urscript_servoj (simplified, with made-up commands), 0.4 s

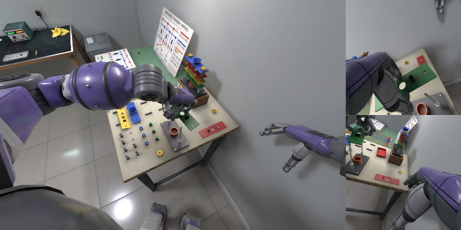R joints 17 93 -31 133 67 -32 28, 328 -249 200, -8 16 -98, 91 42 0, 96, tips 15 -12 123, 21 106 124, 4 106 125, -13 107 122. L joints 67 49 -73 128 44 -66 40, 386 64 195, 0 0 -100, -78 62 0, 25, tips 17 -20 107, 17 -73 108, 6 -45 63, -10 -43 56. Torso joints 523. Base. Camera 93 20 606, 56 16 -82, 27 -96 0
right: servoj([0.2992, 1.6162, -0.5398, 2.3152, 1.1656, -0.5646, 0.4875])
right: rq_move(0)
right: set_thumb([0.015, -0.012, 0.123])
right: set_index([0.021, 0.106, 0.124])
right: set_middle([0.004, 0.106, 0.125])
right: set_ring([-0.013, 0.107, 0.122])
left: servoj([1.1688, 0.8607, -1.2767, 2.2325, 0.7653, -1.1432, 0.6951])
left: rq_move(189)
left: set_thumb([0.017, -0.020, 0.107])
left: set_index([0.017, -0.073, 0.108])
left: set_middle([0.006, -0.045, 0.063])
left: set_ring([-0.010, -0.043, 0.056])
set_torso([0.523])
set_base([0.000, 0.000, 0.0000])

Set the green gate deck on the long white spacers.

right: servoj([0.2992, 1.6174, -0.5399, 2.3150, 1.1661, -0.5644, 0.4870])
left: servoj([1.1617, 0.9770, -1.2954, 2.1456, 0.9731, -0.9218, 0.3465])
left: rq_move(231)
left: set_thumb([0.016, -0.025, 0.106])
left: set_index([0.018, -0.068, 0.106])
